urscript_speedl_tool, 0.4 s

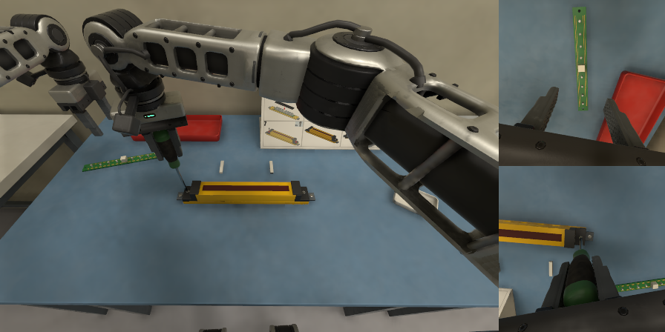R -173 290 296, 0 100 0, -95 0 -31, 29. L -401 318 437, 0 100 0, 0 0 100, 63. Base. Head -2 49. Camera 470, 0 75 66, 100 0 0

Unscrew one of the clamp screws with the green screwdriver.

speedl(in_tool([-0.004, -0.006, 0.001, 0.01, -0.01, 2.17]), a=5) # right
rq_move(210) # right
speedl(in_tool([0.000, 0.000, 0.000, 0.00, 0.00, 0.00]), a=5) # left
rq_move(108) # left
set_base([0.000, 0.000, 0.000])
set_head([0.00, 0.00])
